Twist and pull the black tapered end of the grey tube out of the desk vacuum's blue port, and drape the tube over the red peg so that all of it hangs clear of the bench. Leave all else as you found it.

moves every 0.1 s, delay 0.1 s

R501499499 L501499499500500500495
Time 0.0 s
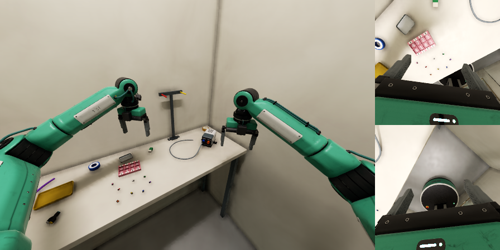C527 R556586365500600500597500476110e614569303 L441578381500600500597500476110e378562324

L506500501
L515503505501501500490e508493506
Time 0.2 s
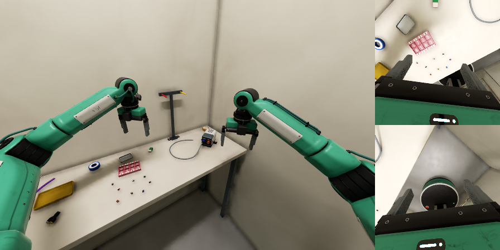C527 R557586365500600499597500476110e614569303 L441578381500600500597500476105e378562324

L525506510502502499500e511487508
R501499498 L533508514503503499488e516484511
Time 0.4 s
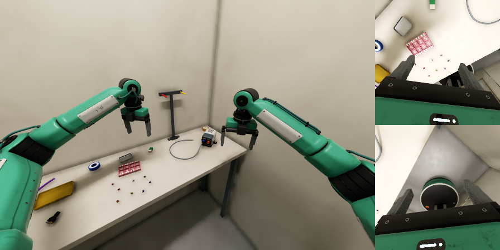C527 R557586365500600499597500476110e614569303 L445579382500600500597500475095e379560325

L540510518504503499500e525489517
L545511520505503499488e532497521
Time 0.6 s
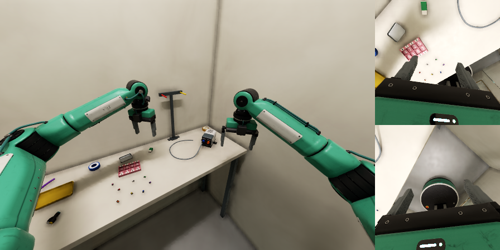C527 R557586365500600500597500476110e614569303 L452582386501600502596499473083e382557328

L548512521505503498500e534502521
L548513521505504498488
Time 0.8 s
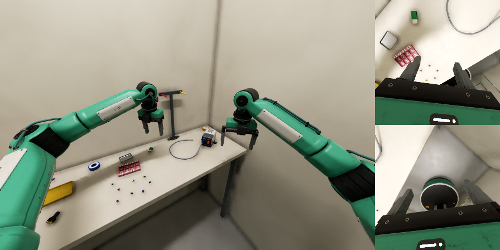C527 R556586365500600500597500476110e614569303 L462584391502600505596500471071e388555332

L547513522505504499500
L548513521504503499488
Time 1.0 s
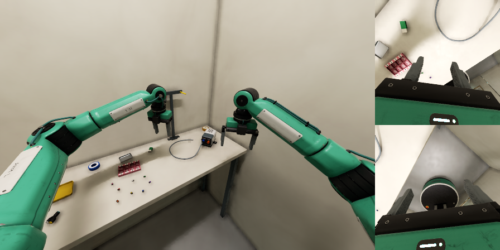C527 R556586365500600500597500476110e614569303 L472587395504600508595499468059e396556336

L548513521504503498500
L548513522505504498493
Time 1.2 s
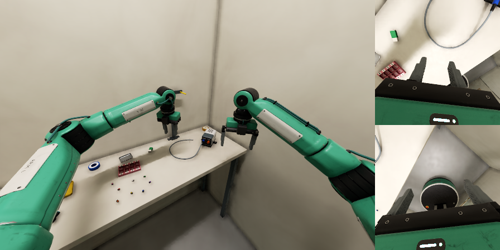C527 R556586365500600500597500476110e614569303 L482590400504599511594499466047e404557340

L548513521505504498500
L548513521505503498500
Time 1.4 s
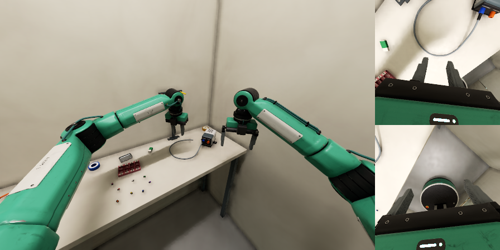C527 R556586365500600500597500476110e614569303 L489592404506599513593499464040e413558343

L548512521505503498500
L547512521505504499500
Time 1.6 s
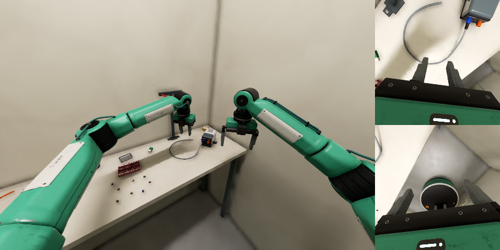C527 R556586365500600500597500476110e614569303 L502596410508598516592499461040e422558345

L544512520505504499500
L540511518504503498500
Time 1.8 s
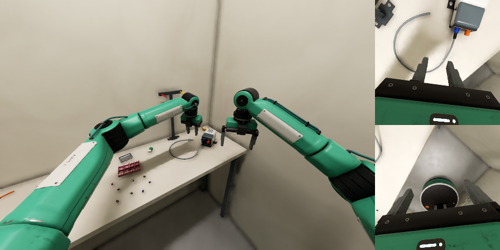C527 R556586365500600500597500476110e613569303 L512599414509598519591500458040e432559346

L533509515503502498500
L524506511503502499500
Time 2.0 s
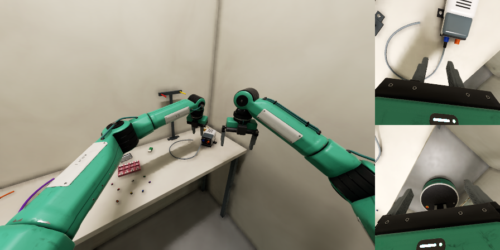C527 R556586365500600500597500476110e613569303 L520601418510597521590500457040e441560347

L514503506
R499499499
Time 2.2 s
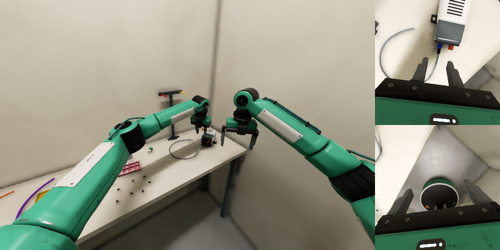C527 R556586365500600500597500476110e613569303 L524602420511597522590500456040e447560347

L500500499
hold
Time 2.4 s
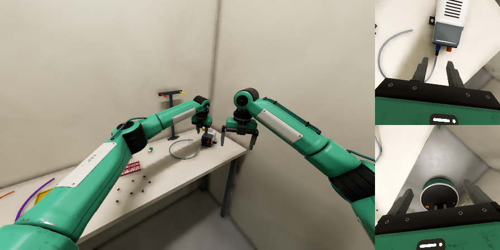C527 R556586365500600500597500476110e613569303 L525603421511597523589500455040e449560346

hold
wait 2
L499497498
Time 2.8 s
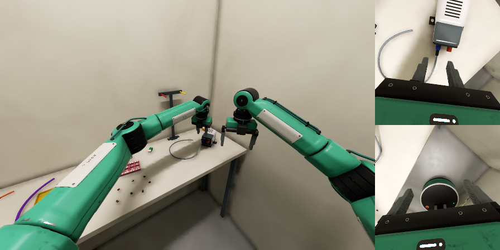C527 R556586365500600500597500476110e613569303 L525603421511597523590500455040e449560346

hold
L499498498
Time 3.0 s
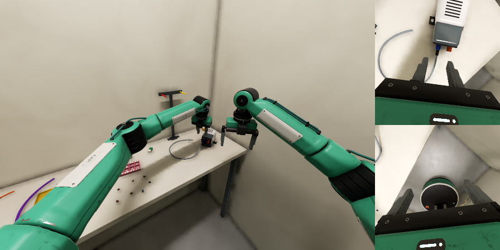C527 R556586365500600500597500476110e613569303 L525602420511597523590500455040e449560346

hold
hold
L500508500
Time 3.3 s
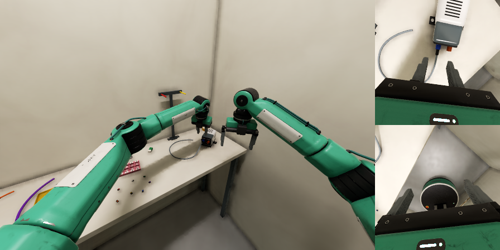C527 R556586365500600500597500476110e613569303 L525602420511597523590500455040e449560346

L500517501500501500496
L500526503
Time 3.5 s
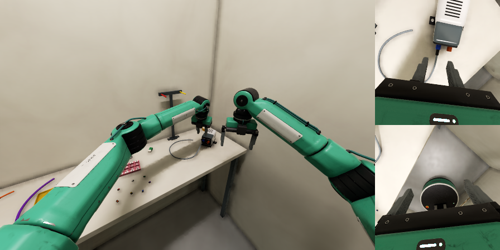C527 R556586365500600500597500476110e613569303 L525604421511597523590500455040e449561347

L501530504501501500492
L501532504
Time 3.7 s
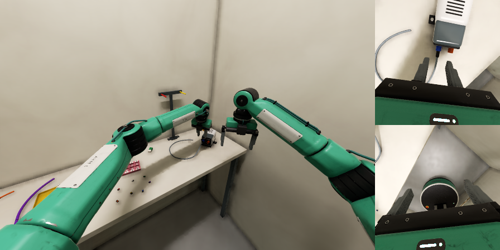C527 R556586365500600500597500476110e613569303 L525609421511597523589500455036e449563347

L502528504500501499497
L502521503
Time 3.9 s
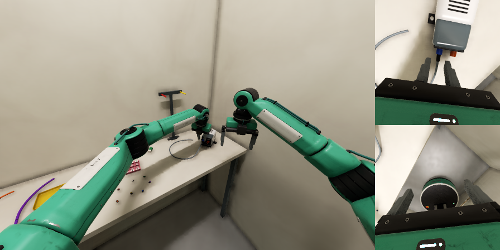C527 R556586365500600500597500476110e613569303 L526616422511597523589501454029e450567346

L501513502500500500500
L500506500
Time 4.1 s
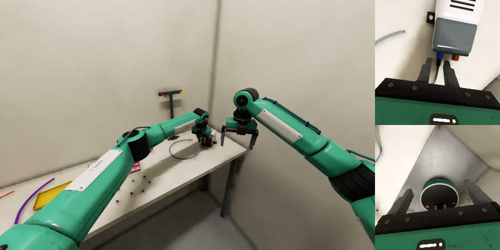C527 R556586365500600500597500476110e613569303 L526621423512597523589500454026e452569346

hold
hold
